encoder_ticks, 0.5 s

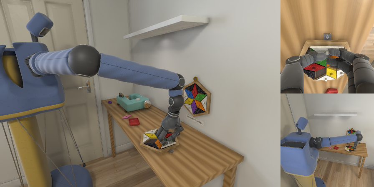R joints 105 74 -125 75 -75 20 -85, 637 -788 858, -7 20 -98, -99 8 9, 3, tips 0 -14 159, 15 14 160, -15 8 159. Torso joints 710. Base. Camera 162 -1351 1355, 47 84 -27, 87 -50 -4
3243,2891,631,2898,1190,2277,1083,3,0,-14,159,15,14,160,-15,8,159,710,0,0,2048

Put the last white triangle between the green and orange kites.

3236,2897,634,2916,1207,2258,1091,0,0,-12,157,15,10,159,-15,8,159,710,0,0,2048
